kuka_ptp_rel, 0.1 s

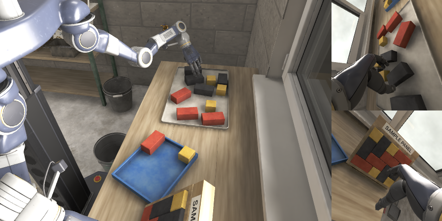R joints 91 18 -47 129 38 -105 -19, 340 -356 176, 0 0 -100, 100 0 0, 96, tips 15 -12 123, 21 106 124, 4 106 125, -13 107 122, -28 104 102. L joints 55 57 14 36 29 -99 -129, 458 598 80, 31 16 -94, -46 89 0, 63, tips 15 -7 125, 24 -86 126, 7 -86 125, -10 -40 66, -22 -39 59. Torso joints 563. Base. Camera 572 -522 775, -19 73 -66, 98 21 -4

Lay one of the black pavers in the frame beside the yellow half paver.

L: PTP_REL {A1 0.07, A2 -0.13, A3 -0.05, A4 -1.35, A5 -0.04, A6 1.24, A7 -0.78}
L: GRIP(63.5)
L: SET_thumb({thumb_x 0.0, thumb_y -1.1, thumb_z 0.0})
L: SET_index({index_x -0.5, index_y 1.1, index_z 0.0})
L: SET_middle({middle_x 0.0, middle_y 1.1, middle_z 0.0})
